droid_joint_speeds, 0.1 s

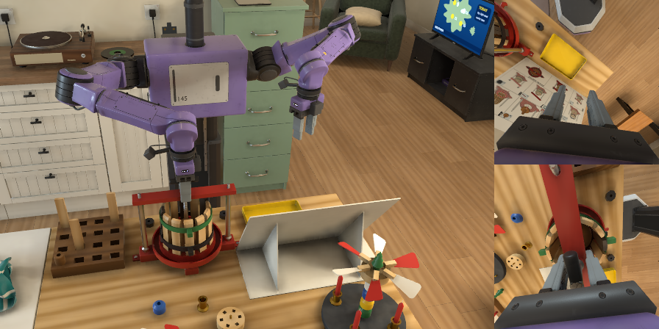R joints 108 31 72 93 -46 -97 -2, 523 -107 228, 0 0 -100, -100 1 0, 35. L joints 152 58 42 116 -28 -104 102, 429 270 332, 0 0 -100, -44 90 0, 42. Torso joints 796. Base. Camera 1557 -207 1019, -80 22 -56, 24 97 3

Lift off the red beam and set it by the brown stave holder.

[0.02, 0.01, 0.00, 0.01, 0.02, -0.02, 0.01, 1.00, 0.01, 0.01, 0.00, 0.01, 0.00, 0.00, 0.01, 0.56, 0.000, 0.000, 0.000, 0.00]
